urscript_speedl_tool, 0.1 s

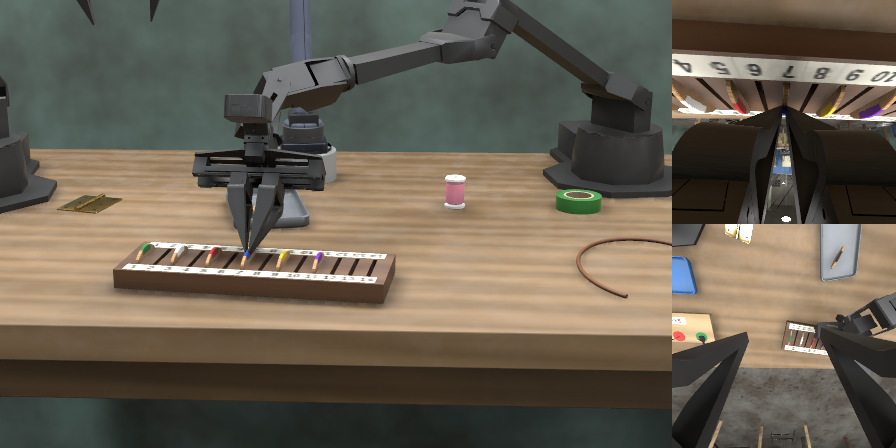R -253 138 1333, 5 100 1, 100 -5 7, 66. L -99 378 1198, -11 72 -69, 99 -1 -17, 3. Camera 1223, 0 29 96, 100 0 0

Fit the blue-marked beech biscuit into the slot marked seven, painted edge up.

speedl(in_tool([0.000, 0.000, 0.000, 0.00, 0.00, 0.00]), a=5) # right
rq_move(0) # right
speedl(in_tool([0.000, 0.000, 0.000, 0.00, 0.00, 0.00]), a=5) # left
rq_move(178) # left
